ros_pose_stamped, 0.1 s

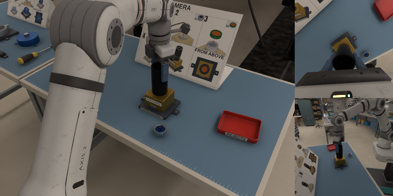R 545 387 1012, 0 0 -100, -10 -99 0, 58. Camera 155 -208 1499, 38 67 -64, 85 -52 -4
pose: {position: {x: 0.5452, y: 0.3866, z: 1.0116}, orientation: {x: -0.999, y: 0.051, z: -0.001, w: 0.001}}
gripper: {position: 0.0576}

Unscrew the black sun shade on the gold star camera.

pose: {position: {x: 0.5453, y: 0.3862, z: 1.0112}, orientation: {x: -0.989, y: -0.147, z: 0.003, w: 0.003}}
gripper: {position: 0.0459}
